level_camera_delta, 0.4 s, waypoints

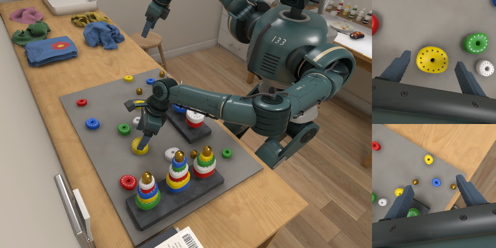R -123 444 1002, -39 92 10, 23 -1 97, 77. L -114 634 594, -40 92 -5, -16 -1 99, 81. Base. Camera 700, 4 69 72, 100 -6 0

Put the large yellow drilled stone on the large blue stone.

R500500500 L500539501500500500500 B500500500
